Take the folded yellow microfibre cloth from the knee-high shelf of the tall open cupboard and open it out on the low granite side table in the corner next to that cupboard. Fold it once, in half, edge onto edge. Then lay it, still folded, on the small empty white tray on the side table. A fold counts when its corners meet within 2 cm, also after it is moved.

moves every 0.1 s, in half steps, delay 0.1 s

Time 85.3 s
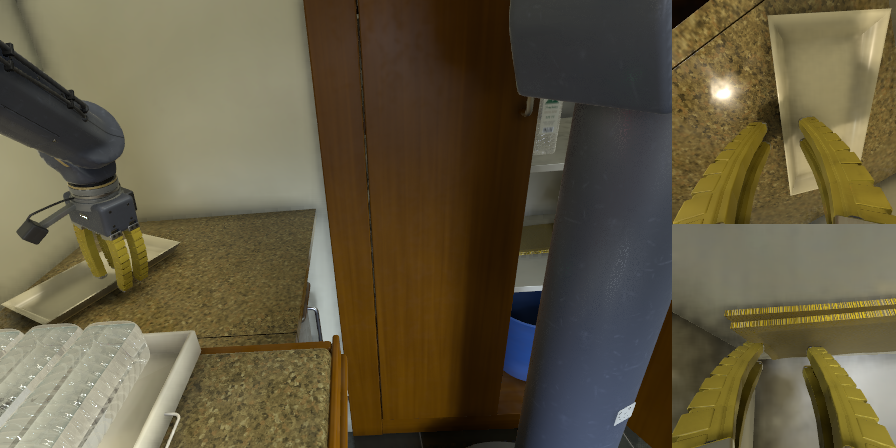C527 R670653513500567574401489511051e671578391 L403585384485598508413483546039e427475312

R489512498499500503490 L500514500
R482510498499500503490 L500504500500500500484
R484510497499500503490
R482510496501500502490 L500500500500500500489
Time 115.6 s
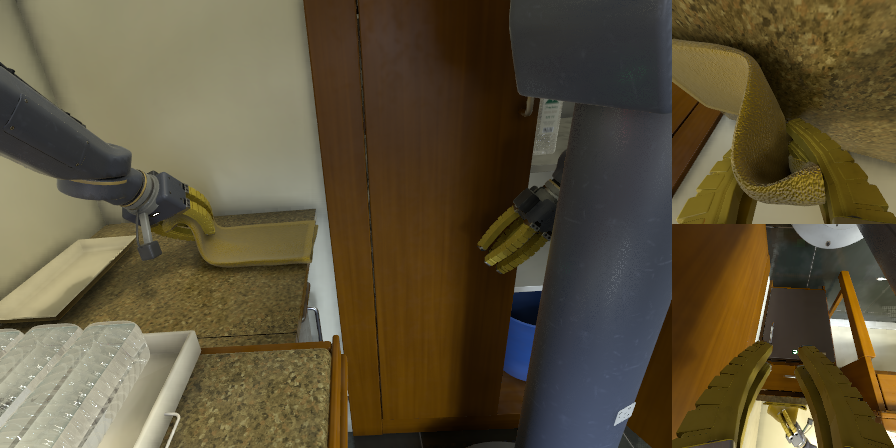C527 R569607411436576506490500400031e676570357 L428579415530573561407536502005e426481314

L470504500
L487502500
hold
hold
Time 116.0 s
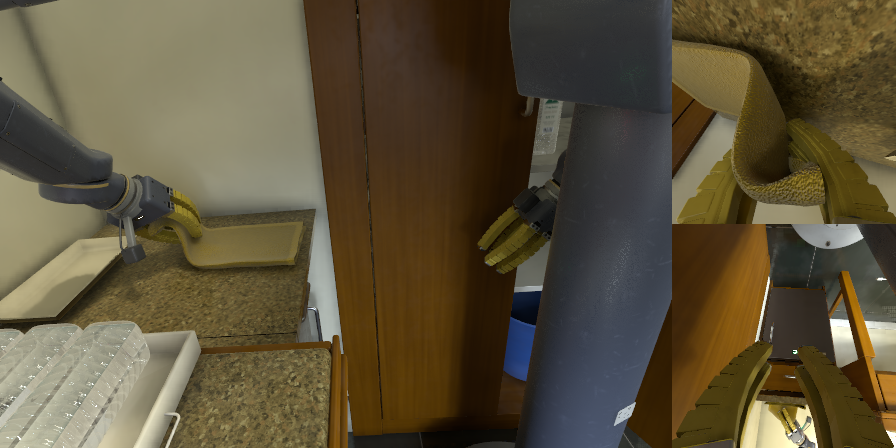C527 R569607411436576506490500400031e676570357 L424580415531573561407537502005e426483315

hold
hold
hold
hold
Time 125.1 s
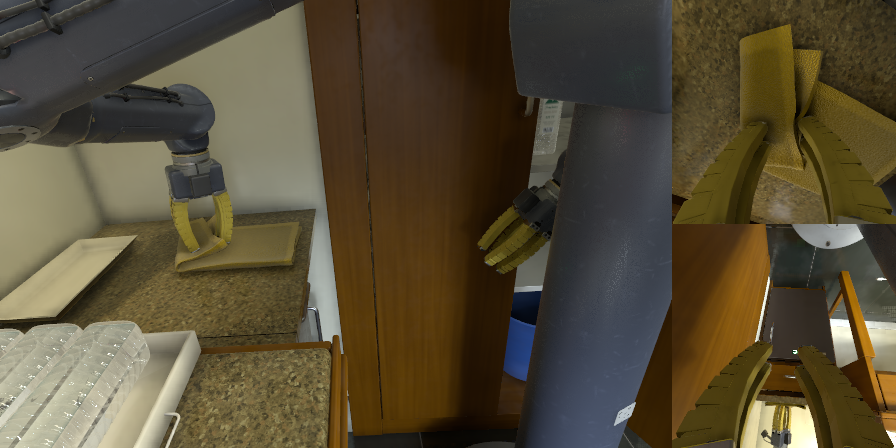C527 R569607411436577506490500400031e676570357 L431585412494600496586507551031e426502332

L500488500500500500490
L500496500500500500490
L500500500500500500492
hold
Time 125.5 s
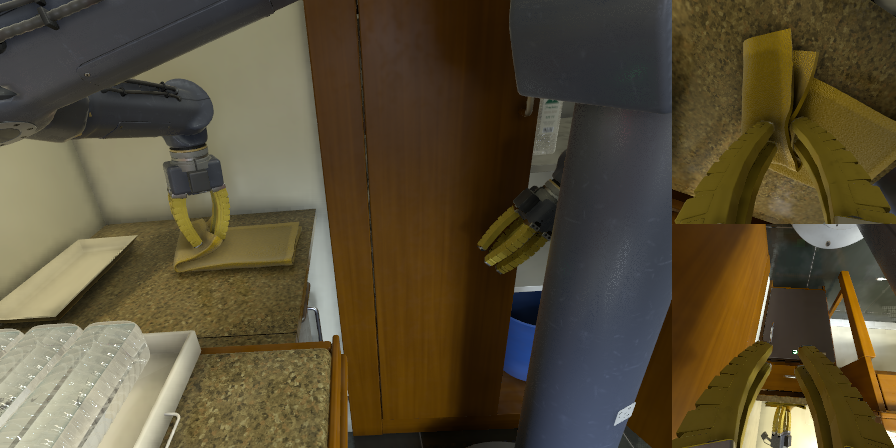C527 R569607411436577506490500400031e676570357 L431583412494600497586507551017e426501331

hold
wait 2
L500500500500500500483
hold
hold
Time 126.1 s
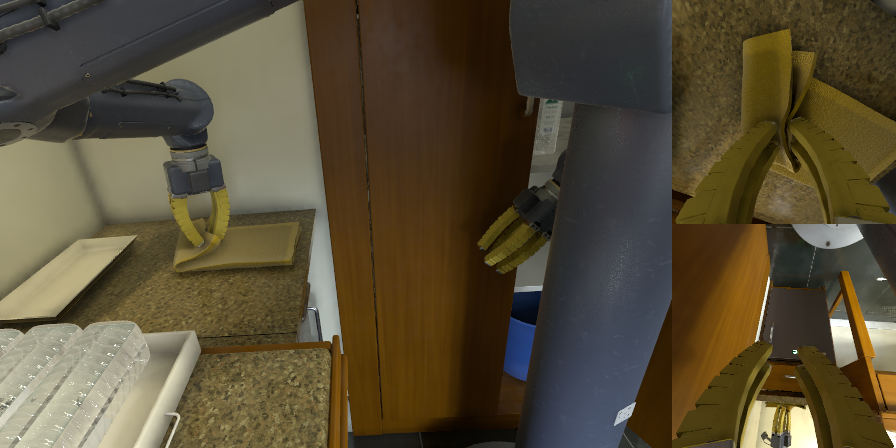C527 R569607411436577506490500400031e676570357 L431583412494600496586507551005e426501331

hold
hold
hold
hold
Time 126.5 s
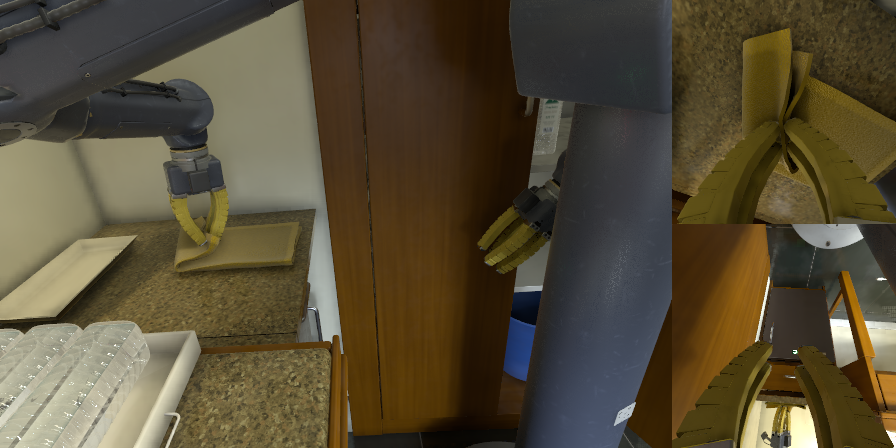C527 R569607411436577506490500400031e676570357 L431583412494600496586507551002e426501331

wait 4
L489486498
L477468493
L461456490502504499500
L454456490501510497500
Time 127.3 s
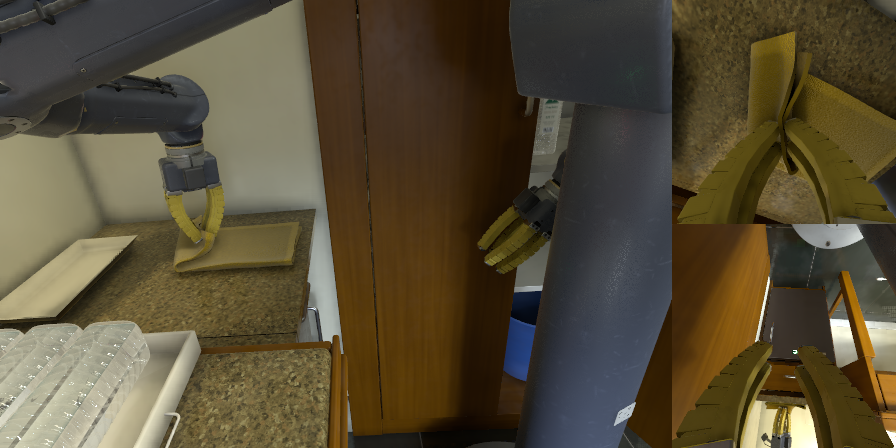C527 R569607411436576506490500400031e676570357 L428579411494600497586507551002e425497329

L447468488502518493500
L450482489504524492500
L451496487503526490500
L452504489503526490500
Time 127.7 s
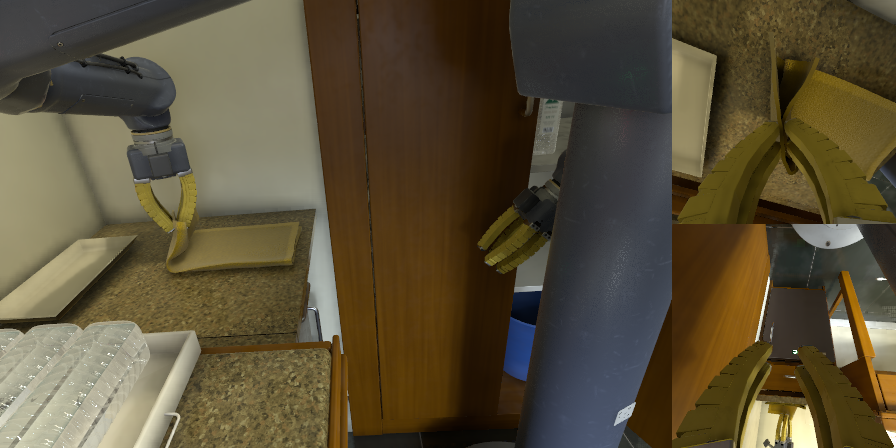C527 R569607411436576506490500400031e676570357 L418574409498600499592502539002e425492326

L454512490503524490500
L458518489503524490500
L461526490502522489500
L461530490501518489500
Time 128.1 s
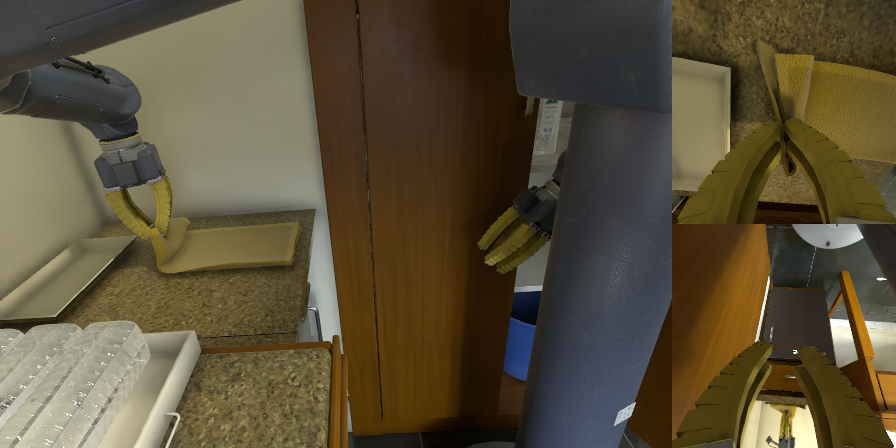C527 R569607411436576506490500400031e676570357 L409576406506600501597494523002e425493326

L466534493502512493500
L475532496501506497518
L486522496
L496510499
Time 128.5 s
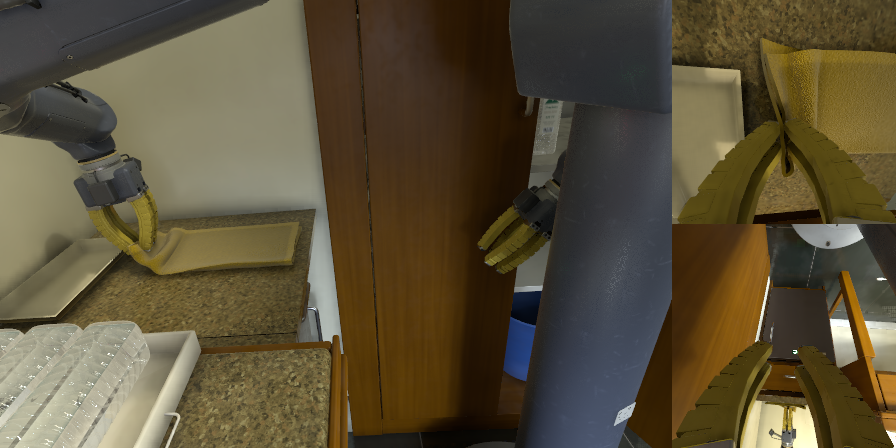C527 R569607411436576506490500400031e676570357 L402583405511599501598489516002e425497328

hold
L500500500
hold
L500500500500500500516
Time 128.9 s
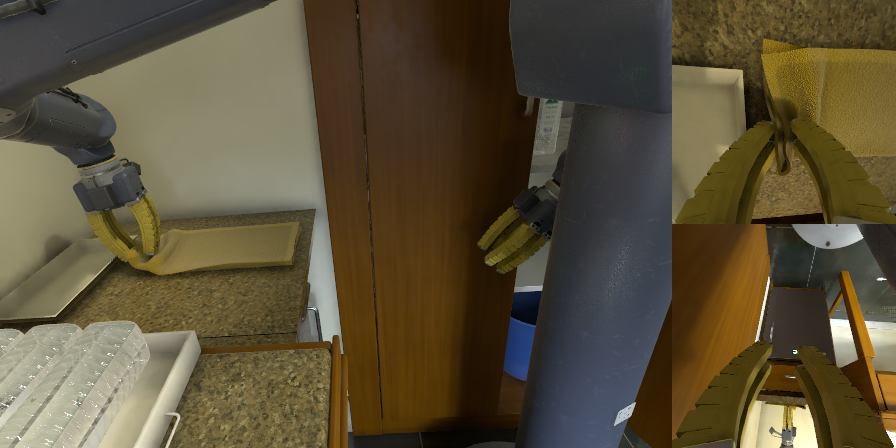C527 R569607411436577506490500400031e676570357 L402583405511599501598489516019e425497328

hold
hold
hold
L500498500
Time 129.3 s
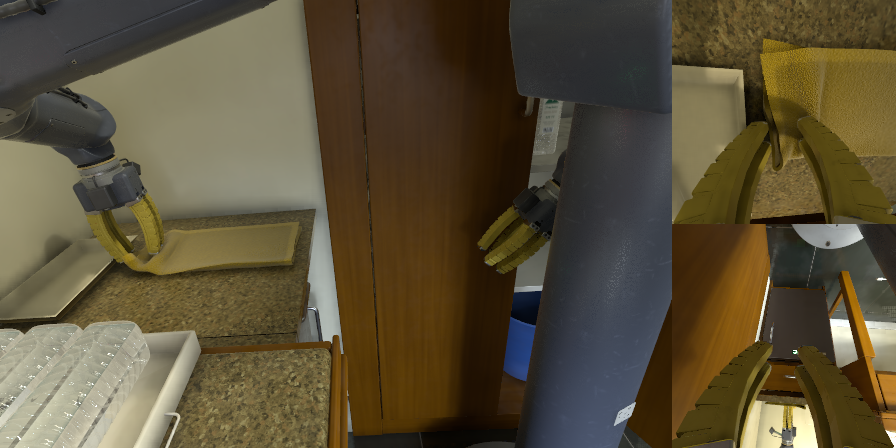C527 R569607411436577506490500400031e676570357 L402583405511599501598489516036e425497328

L492490501500500506500
L481478500500500513500
L470464500499498515500
L464454500499494517500
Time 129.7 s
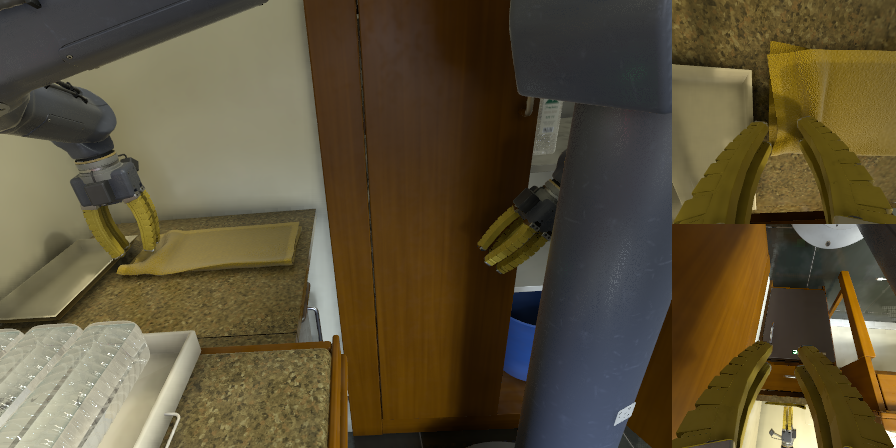C527 R569607411436577506490500400031e676570357 L399579405504600500599496516036e425495327

L460444501499488517500
L462438500499480515506
L477446501499472509500
L501460502501466502511
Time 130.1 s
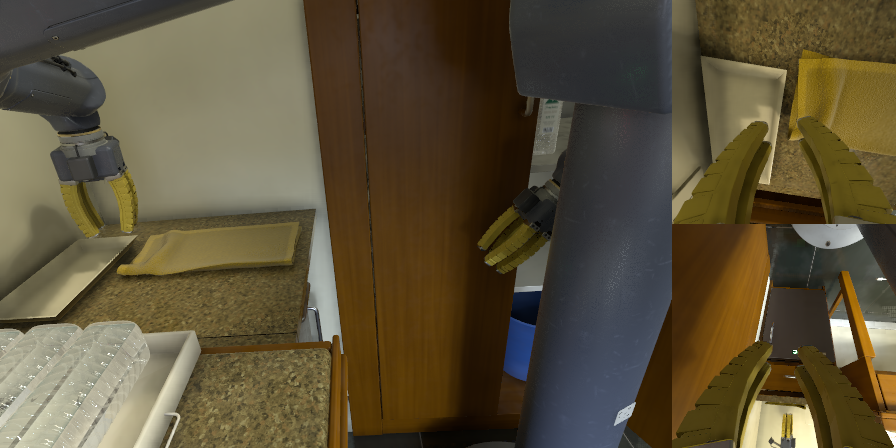C527 R569607411436577506490500400031e676570357 L392568405494600500595506529036e424490326

L518472504502462499500
L521474506502462499511
L523474505501462497500
L520474504501462497504
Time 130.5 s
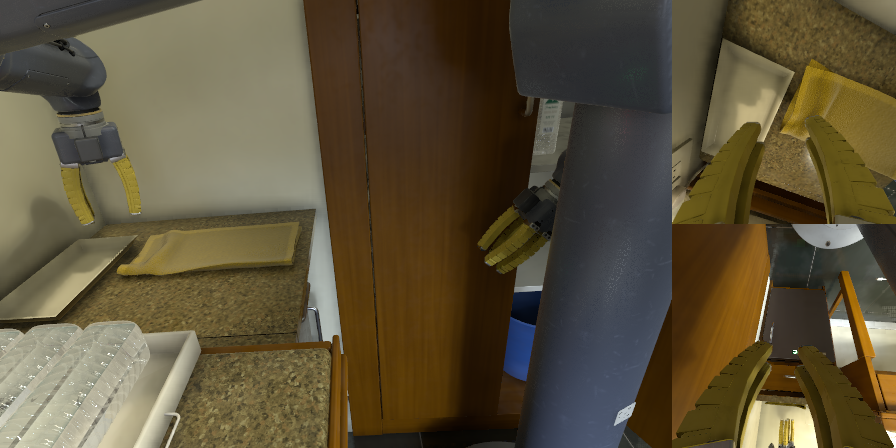C527 R569607411436577506490500400031e676570357 L396562406495600499584505554055e424487325

L520474504499462498500
L522474503499462498505
L523474505501462497500
L523474505501462497505
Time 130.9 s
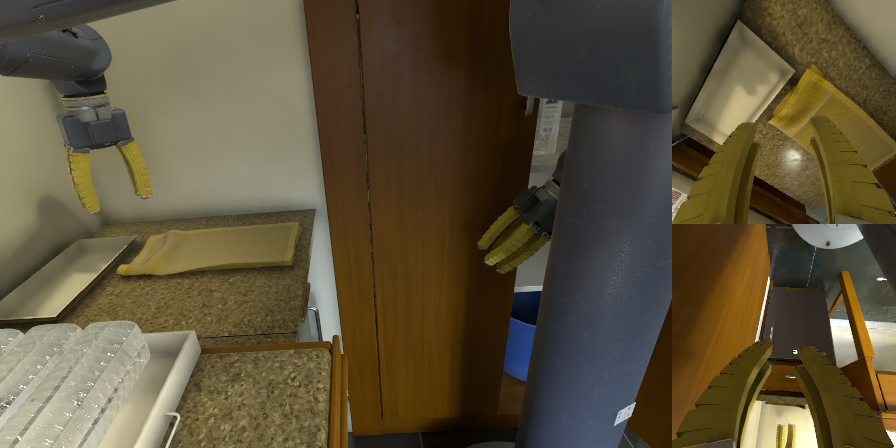C527 R569607411436577506490500400031e676570357 L400556406496600499567504575066e424485325

L521476506501462497500
L521474506501462497505
L522474503501462497500
L522474503501462497505
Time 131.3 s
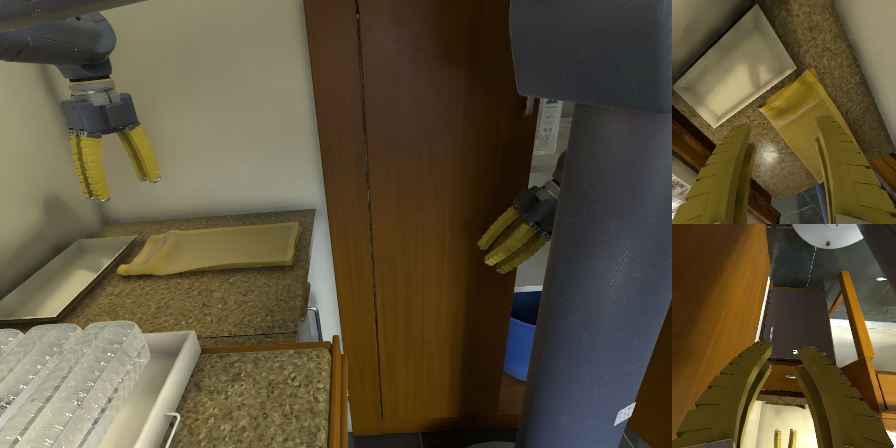C527 R569607411436577506490500400031e676570357 L405551408498600499544502590077e424484324

L520474504501462497500
L520474504501462497505
L521476506501464497500
L520476504501466497500
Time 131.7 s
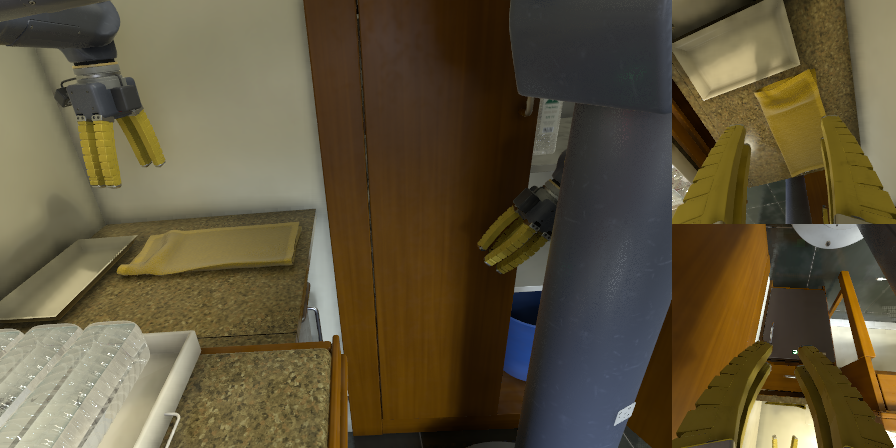C527 R569607411436577506490500400031e676570357 L409546408499600500518501598088e424482324

L516480503501470497500
L511486502500478500500
L507492502500488500500
hold
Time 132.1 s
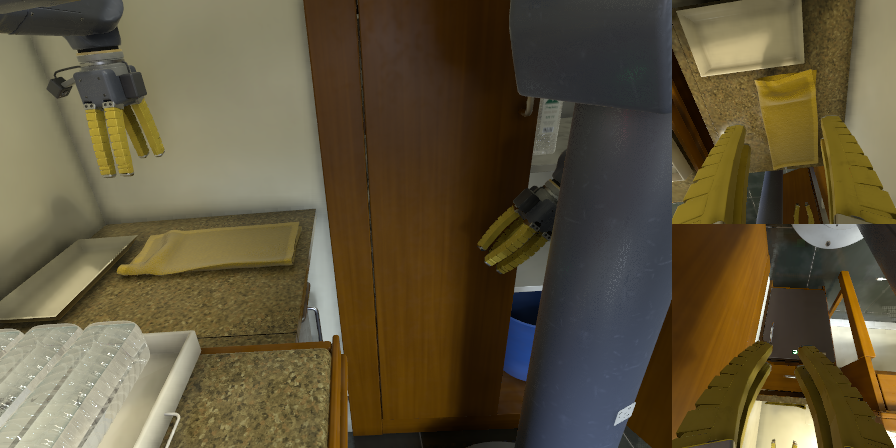C527 R569607411436577506490500400031e676570357 L412543409499600500502500600088e424481324

hold
hold
L512516511
L525534519500500500492
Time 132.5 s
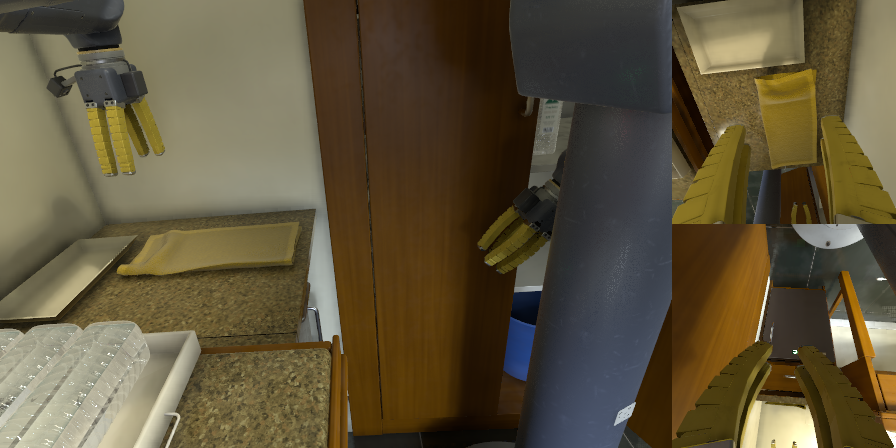C527 R569607411436576506490500400031e676570357 L412543409500600500502500600088e424481324

L542554530
L550564536500498500486
L559572543
L560574545500500500487
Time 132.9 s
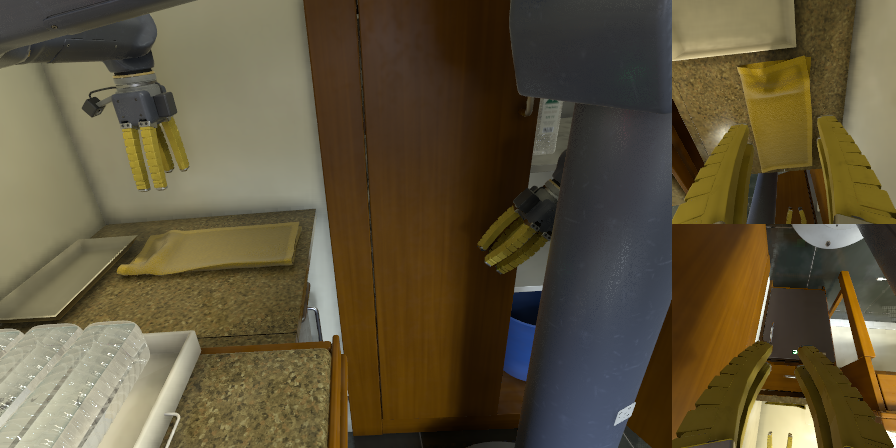C527 R569607411436577506490500400031e676570357 L422556417500600500501500600075e423490331

L560574545
L559576543500500500496
L548580535
L533580523
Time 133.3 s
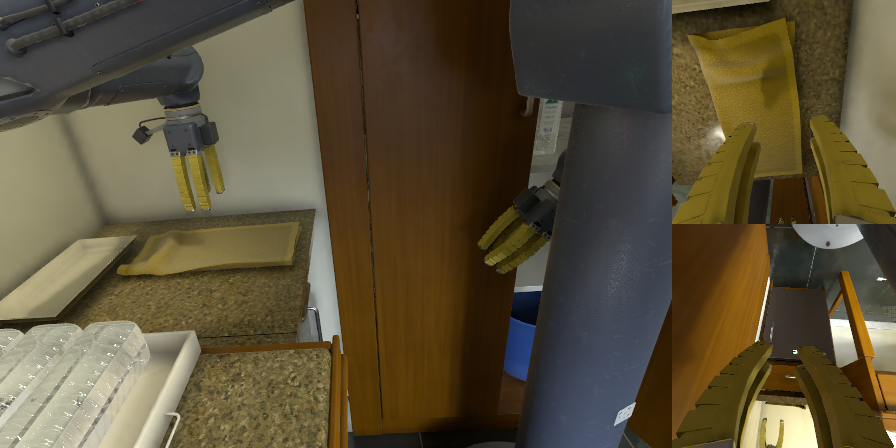C527 R569607411436577506490500400031e676570357 L434572426500600500501500600066e425502341

L516572511
L506560504
L500546500
L500532500502498499489
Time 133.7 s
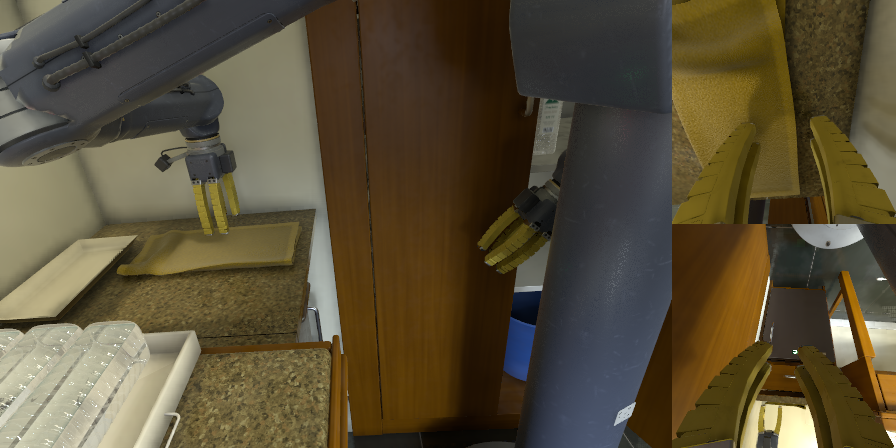C527 R569607411436577506490500400031e676570357 L436585427500600500501500600066e427510343

L499516496
L498504494500500500479
L499498492
L501500489500500500479
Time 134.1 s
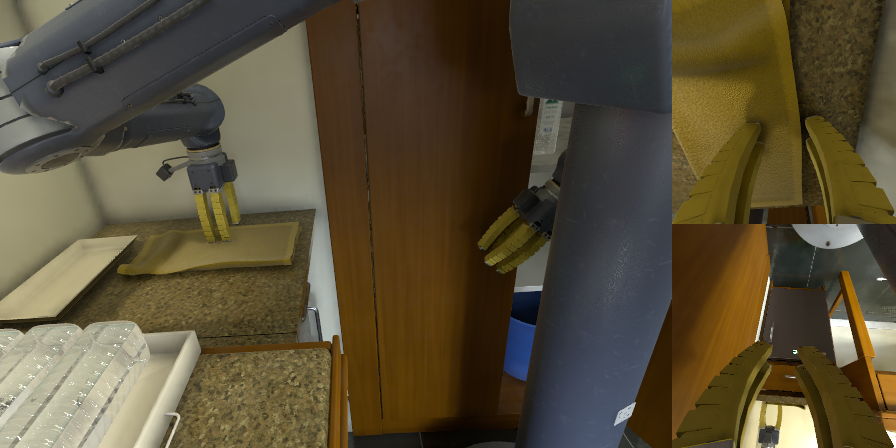C527 R569607411436576506490500400031e676570357 L436587426500600500501500600046e428510342

L500500487
L500500487500500500490
L501500489500500500490
L500500487500500500490
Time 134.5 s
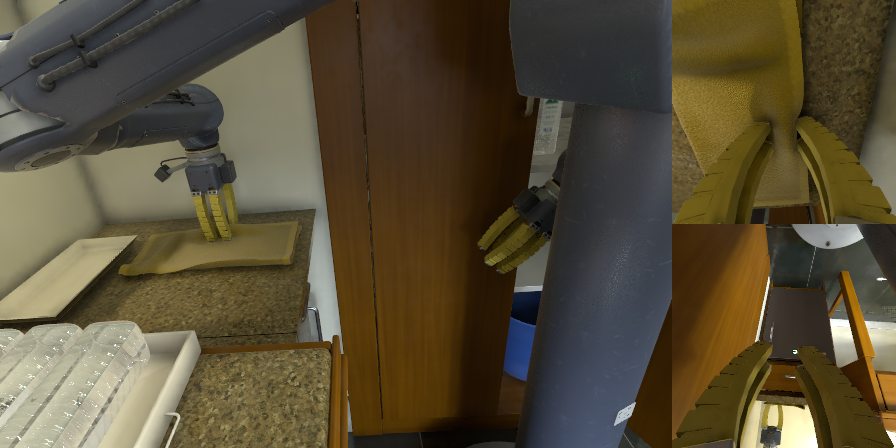C527 R569607411436577506490500400031e676570357 L436587424500600500501500600027e427509340

L500500487500500500490
L498500488500500500490
L499500490
L500498494
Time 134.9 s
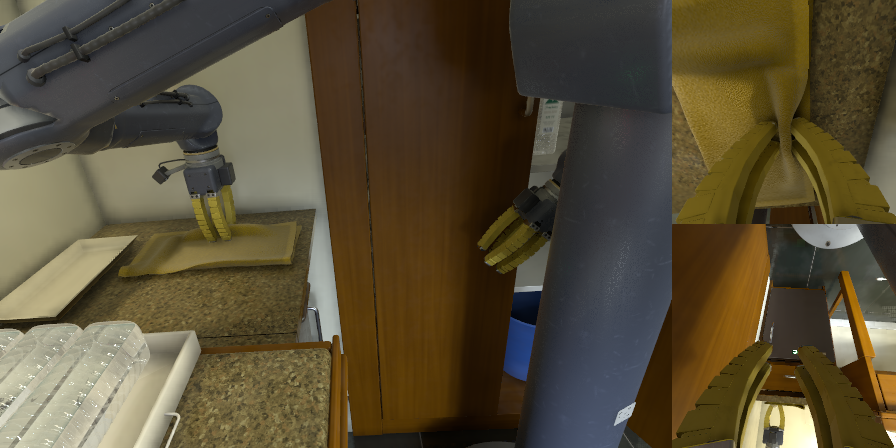C527 R569607411436576506490500400031e676570357 L435587421500600500500500600014e427507338

L501488497
L501480497
L500482500
hold
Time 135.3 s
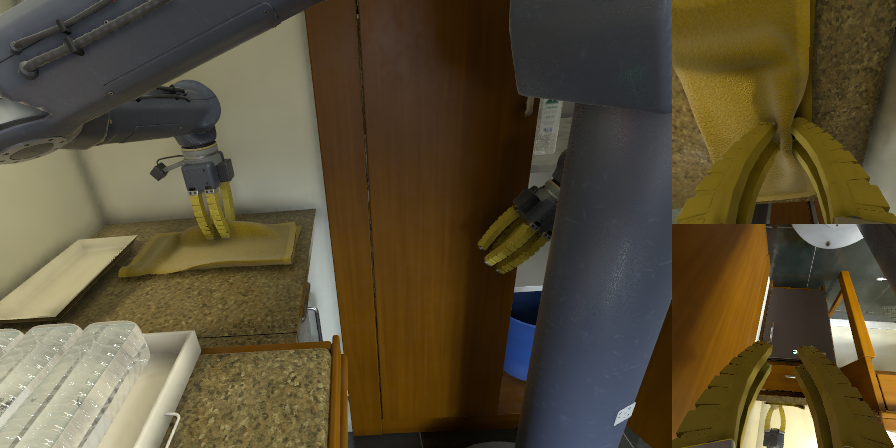C527 R569607411436577506490500400031e676570357 L436584421500600500501500600014e426506337

hold
L499500498500500500493
L499500498500500500493
L500500500500500500493
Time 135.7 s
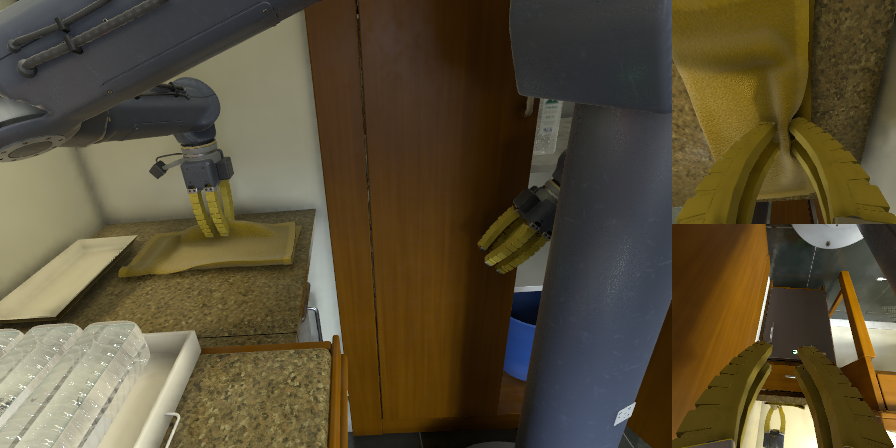C527 R569607411436577506490500400031e676570357 L436584421500600500501500600014e426505337

hold
L500500500500500500495
hold
hold
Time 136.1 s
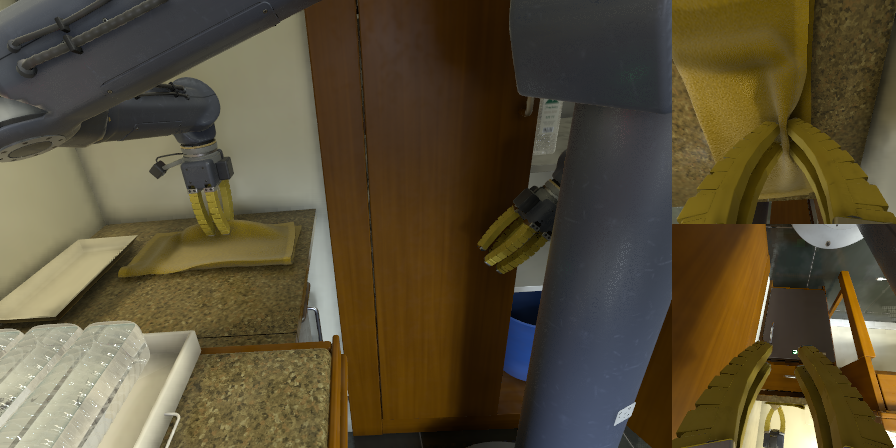C527 R569607411436577506490500400031e676570357 L436584421500600500501500600004e426506337

hold
hold
L500500500500500500490
hold
hold
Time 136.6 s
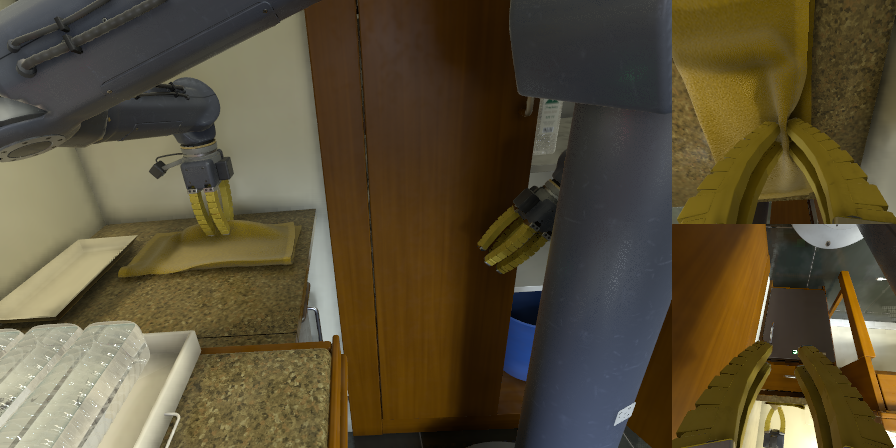C527 R569607411436577506490500400031e676570357 L436584421500600500501500600003e426506337

hold
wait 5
L499498498
L499488485
L499478471
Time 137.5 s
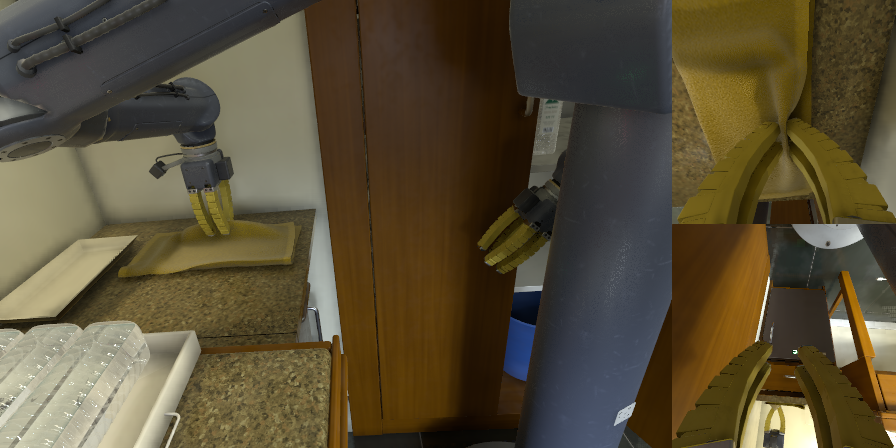C527 R569607411436577506490500400031e676570357 L436583420500600500501500600003e426505336

L500472464
L499474466
L499484479
hold
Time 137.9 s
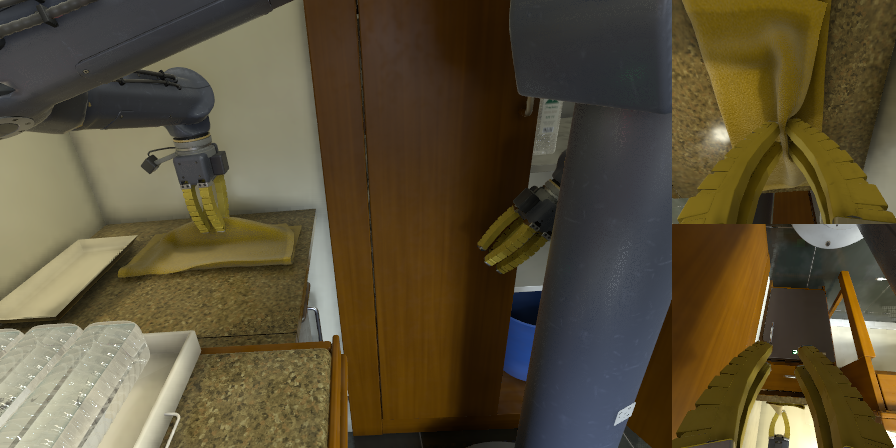C527 R569607411436576506490500400031e676570357 L435578414500600500500500600003e425498330

hold
hold
hold
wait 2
Le497488503
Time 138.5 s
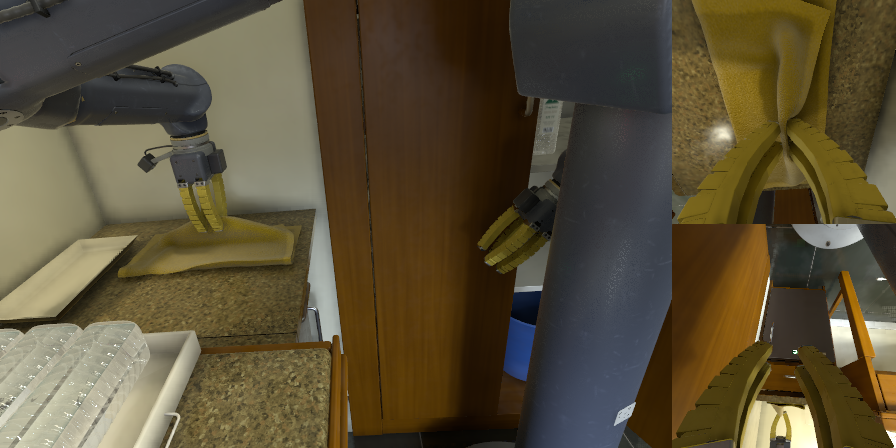C527 R569607411436577506490500400031e676570357 L435578413500600500501500600003e425498330

Le494478506
Le494474506
Le494478506
Le494478508
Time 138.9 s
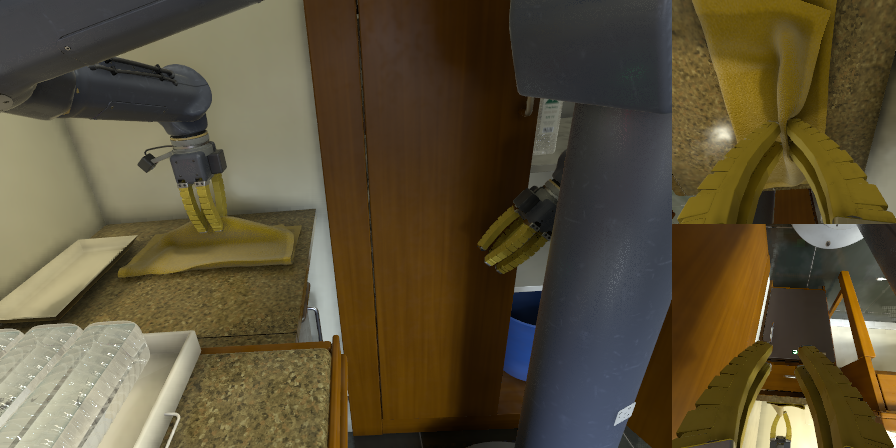C527 R569607411436577506490500400031e676570357 L435578413500600500501500600003e424494332

Le494478508
Le496480508
Le496480506
Le496480508
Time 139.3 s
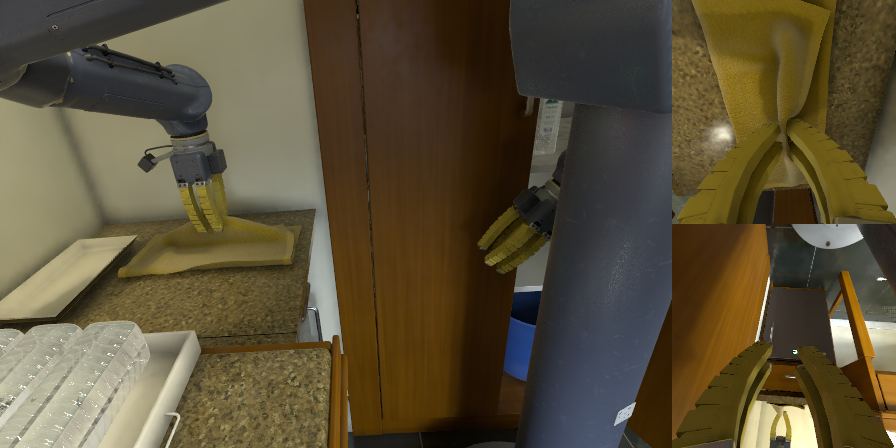C527 R569607411436577506490500400031e676570357 L435578413500600500500500600003e423490333

hold
Le496482508
Le497478510
hold
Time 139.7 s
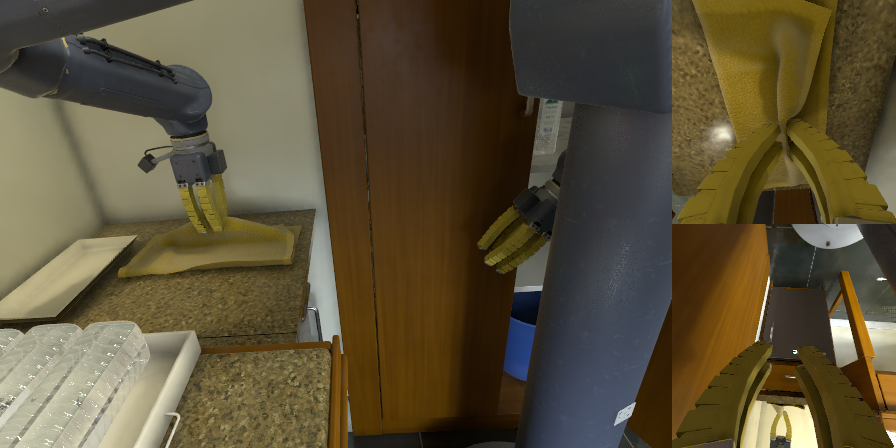C527 R569607411436577506490500400031e676570357 L435578413500600500500500600003e422486335

Le497482510
hold
hold
hold
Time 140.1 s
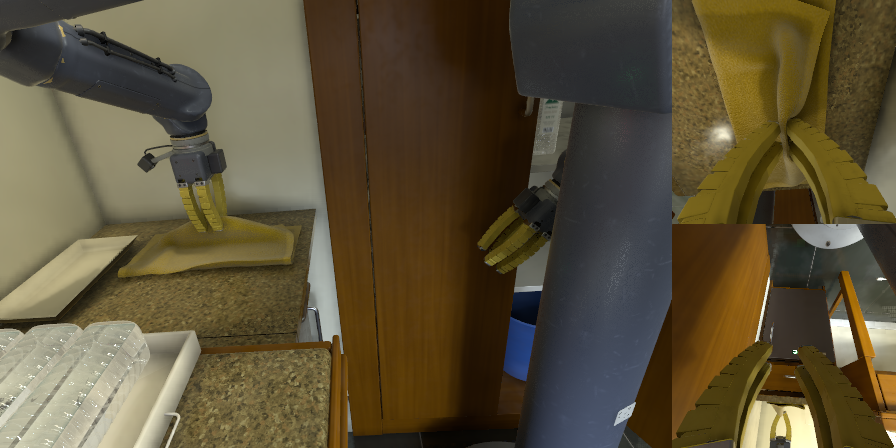C527 R569607411436577506490500400031e676570357 L435578413500600500501500600003e422483336

hold
hold
L501496478
L500492456
L497488429503500501500
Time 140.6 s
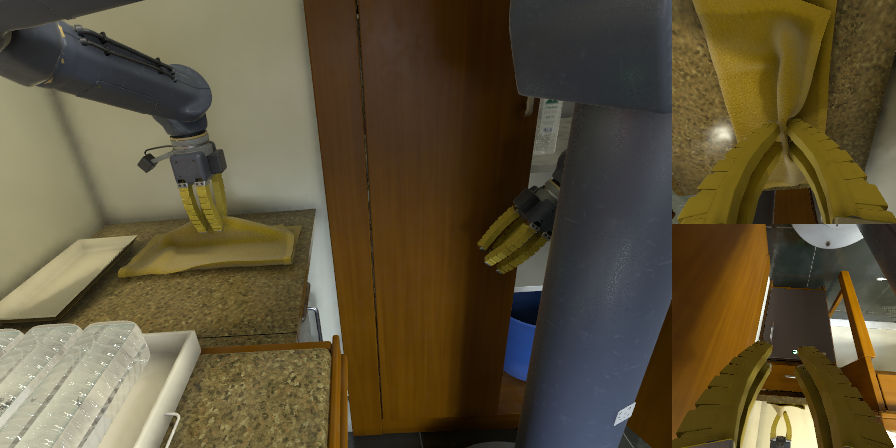C527 R569607411436577506490500400031e676570357 L436577411500600500501500600003e422482332

L497488417504500501500
L499492403508500499500
L500498399510500499500
L497504398510500499500
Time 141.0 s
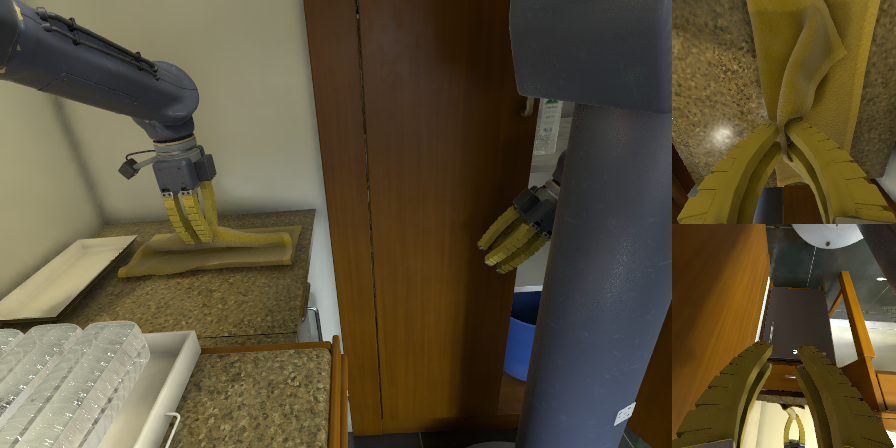C527 R569607411436576506491500400031e676570358 L436576393500600504501496600003e427475312

L497508404512500498500e537462405
L498512412513500500500e539468415
L498516420513500500500e536472426
L498520427508500499500e533474442
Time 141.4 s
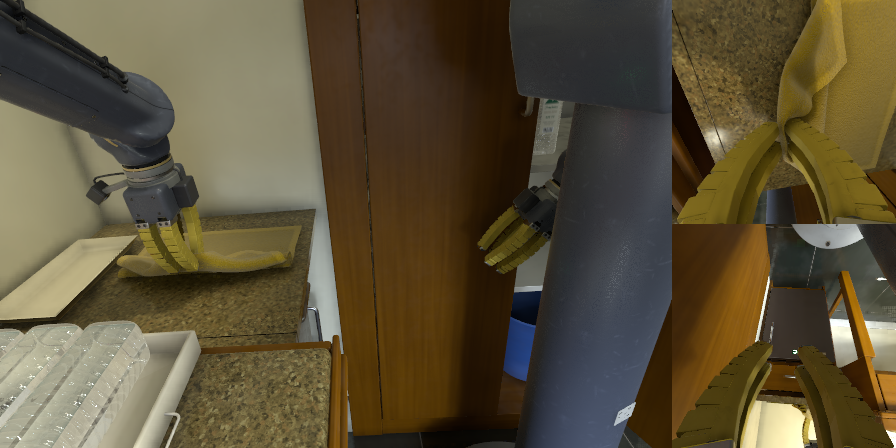C527 R569607411436576506491500400031e676570357 L435577374500599513500487599003e434468295

L498522433508500499500
L500522443
L499522454
L499522465
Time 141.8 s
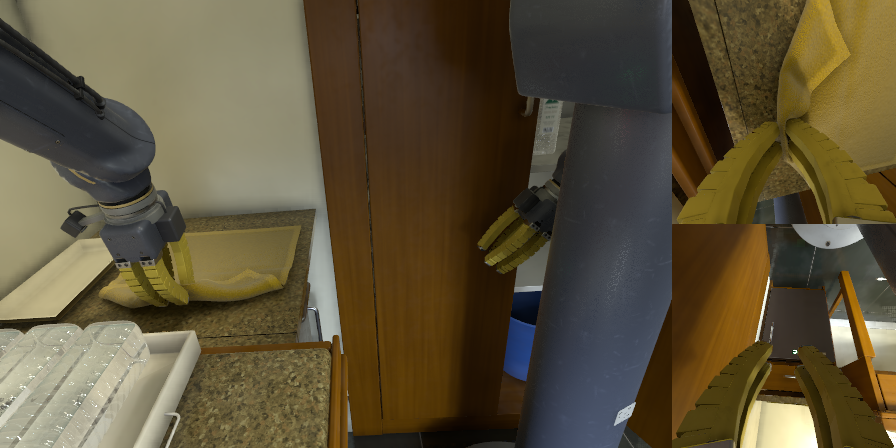C527 R569607411436576506490500400031e676570357 L435582361500598518501482598003e439464288

L498520469500500500519
L500510481
hold
hold
